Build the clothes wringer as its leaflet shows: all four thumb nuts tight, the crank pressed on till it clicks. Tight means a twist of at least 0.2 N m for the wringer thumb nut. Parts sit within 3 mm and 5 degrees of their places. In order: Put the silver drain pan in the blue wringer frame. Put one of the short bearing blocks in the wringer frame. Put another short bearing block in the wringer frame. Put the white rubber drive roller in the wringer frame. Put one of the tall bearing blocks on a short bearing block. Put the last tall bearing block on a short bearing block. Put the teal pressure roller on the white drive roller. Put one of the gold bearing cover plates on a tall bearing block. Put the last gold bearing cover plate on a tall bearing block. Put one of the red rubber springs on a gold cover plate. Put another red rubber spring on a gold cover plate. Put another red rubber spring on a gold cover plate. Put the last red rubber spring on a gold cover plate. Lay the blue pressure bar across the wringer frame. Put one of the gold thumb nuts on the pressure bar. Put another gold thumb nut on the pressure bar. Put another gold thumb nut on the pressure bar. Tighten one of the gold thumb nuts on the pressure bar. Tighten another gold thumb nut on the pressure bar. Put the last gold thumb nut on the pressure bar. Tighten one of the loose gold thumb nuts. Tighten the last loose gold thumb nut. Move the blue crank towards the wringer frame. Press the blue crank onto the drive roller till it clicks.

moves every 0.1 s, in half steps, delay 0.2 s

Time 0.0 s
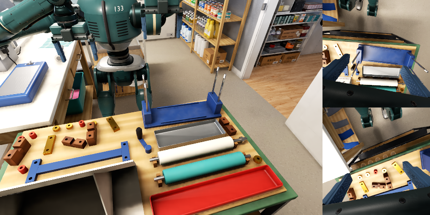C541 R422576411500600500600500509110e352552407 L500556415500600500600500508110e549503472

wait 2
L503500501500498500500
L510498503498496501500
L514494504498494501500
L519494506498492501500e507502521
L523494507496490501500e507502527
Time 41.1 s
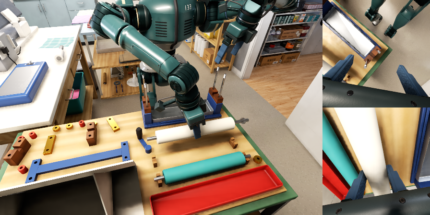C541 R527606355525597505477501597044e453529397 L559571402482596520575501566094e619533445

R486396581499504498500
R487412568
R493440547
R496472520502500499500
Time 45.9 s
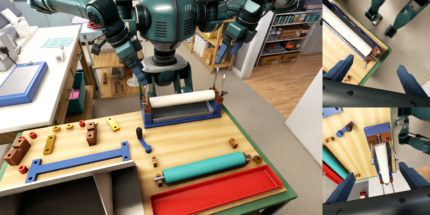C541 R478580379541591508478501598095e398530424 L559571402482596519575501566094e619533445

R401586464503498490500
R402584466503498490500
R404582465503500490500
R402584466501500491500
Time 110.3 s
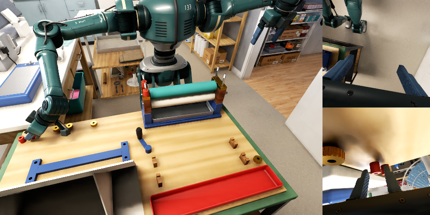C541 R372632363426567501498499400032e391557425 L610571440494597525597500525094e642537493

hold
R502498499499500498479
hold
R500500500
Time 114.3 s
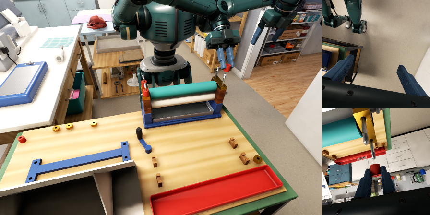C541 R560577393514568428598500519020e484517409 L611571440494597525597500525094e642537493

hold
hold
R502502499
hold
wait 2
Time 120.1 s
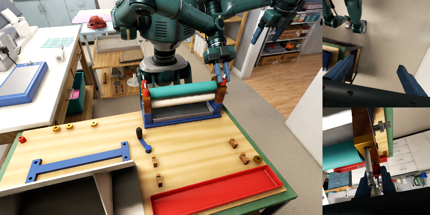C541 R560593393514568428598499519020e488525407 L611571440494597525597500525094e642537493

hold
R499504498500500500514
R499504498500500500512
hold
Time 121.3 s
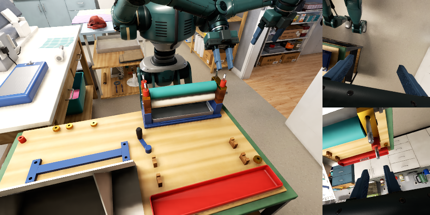C541 R553572392508569428599499511032e478514408 L611571440494597525597500525094e642537493

R357492473511548501500
R354502474510548499500
R354504476510548499500
R356506475510548499500e400498505
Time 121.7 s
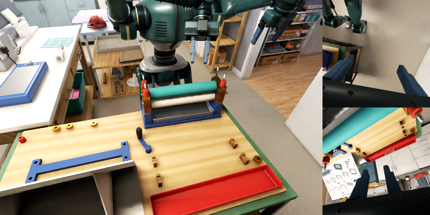C541 R524569386487574435598498479032e458512406 L611571440494597525597500525094e642537493

R356510475510548499500e400488522
R357518477509548497500e398500522
R359528478509548495500e398522516
R361538478509548495500e400536515
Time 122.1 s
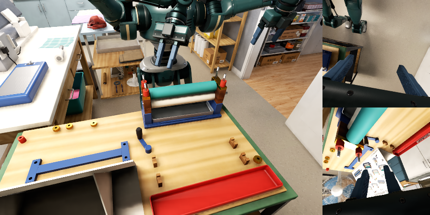C541 R494570381468579448585499447032e437512409 L611571440494597525597500525094e642538493

R366548478509546495500e403544519
R369554482506544494500e407550524
R373556480504544494500e413550530
R373556480506544494500 L500500500
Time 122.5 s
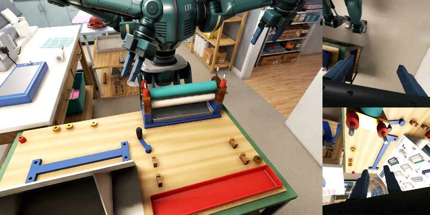C541 R465579376458584465562499422032e415521413 L611571440494597525597500525094e642537493

R375556480506544492500
R375556480504542492500
R372556478502542493500
R375556480502544493500
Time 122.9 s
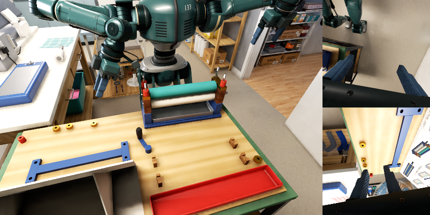C541 R438591372455587483534499406032e399533421 L611571440494597525597500525094e642537493

R378554478501544491500
R376554477501542491500
R376554477499542492500
R376556477497542492500e486536513
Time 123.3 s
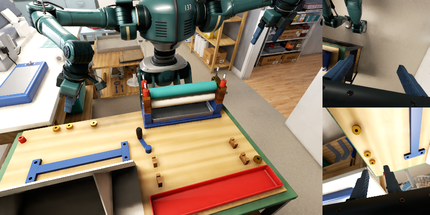C541 R411603367458591498503500400032e390543429 L611571440494597525597500525094e642537493

R380554476497542492500
R378554476497542492500
R379554474495542491500
R390548476496538493500
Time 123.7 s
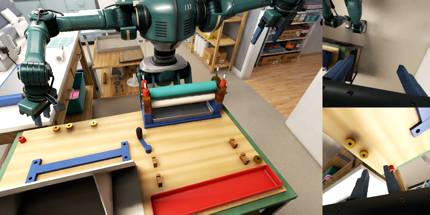C541 R385615363465593511471500404032e389549430 L611571440494597525597500525094e642537493

R412538477496532495500
R441526482495520498500
R475512489496508499500
hold
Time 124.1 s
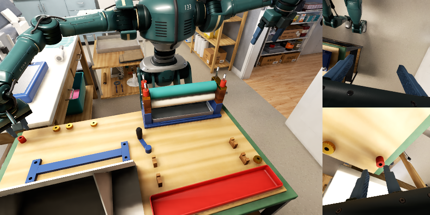C541 R366624359473595516449500414032e394553422 L611571440494597525597500525094e642537493

hold
hold
hold
hold
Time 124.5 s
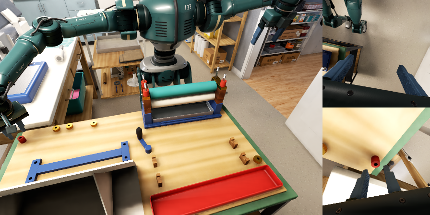C541 R365624358473595515449499414032e394553422 L611571440494597525597500525094e642537493

R499498498
hold
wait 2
R502524499
R502544499
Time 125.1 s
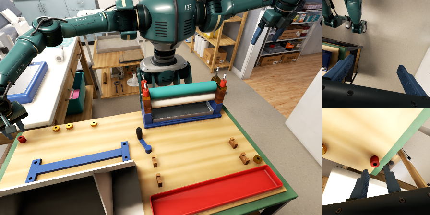C541 R365624358473595515449499414032e394553422 L611571440494597525597500525094e642537493

R500546500502500499500
R498534501
R500518500
hold
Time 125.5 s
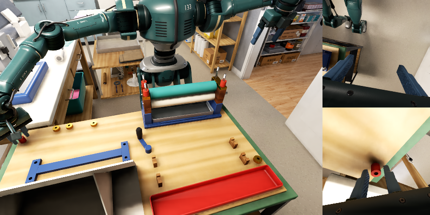C541 R365633358474595516449500414032e396556419 L611571440494597525597500525094e642537493

hold
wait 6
R501500502500500500479
hold
hold
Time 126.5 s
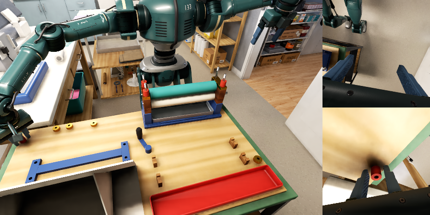C541 R365633358474595516449500414032e396557419 L611571440494597525597500525094e642537493

hold
hold
hold
R502482499
R505454502500502500500
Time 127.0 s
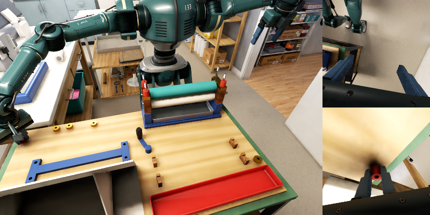C541 R365633358474595516449500414020e396557420 L611571440494597525597500525094e642537493

R530434509500504500500
R572434520500510500500
R602440526500514500500e478472533
R616444530502514499500e486476522
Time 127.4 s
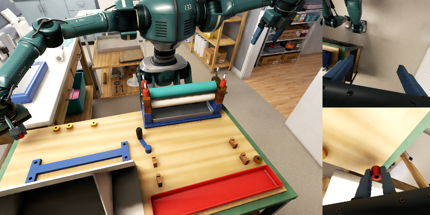C541 R370623359474595516447499415020e392552425 L611571440494597525597500525094e642537493

R621446532502514499500
R619448533502516499500
R621448532502516499500
R620448531501516497500
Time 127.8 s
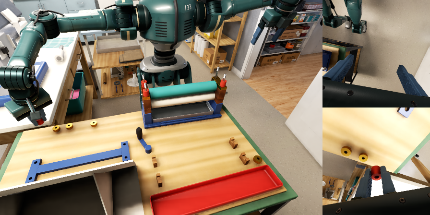C541 R394611366475595518439498421020e389548429 L611571440494597525597500525094e642537493

R620448531501516497500
R621448532502516499500e524470473
R620450531502516499500e533464466
R623448532502516499500e540464461
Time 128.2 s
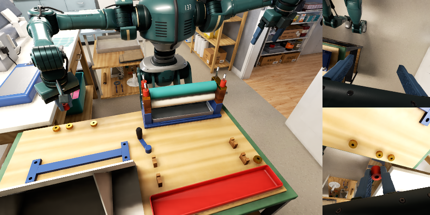C541 R419600373477595520430499429020e392543426 L611571440494597525597500525094e642537493

R623448532501516497500e543468460
R623446532501516497500e550462460
R623448532502516499500e558458459
R623450532502516499500e566458458
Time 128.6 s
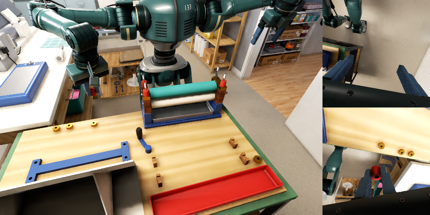C541 R445588380480595523422498437020e401536418 L611571440494597525597500525094e642537493

R622448530501516497500e571458461
R622450530501516497500e577458465
R625456531501516497500e583458470
R630466534502516499500
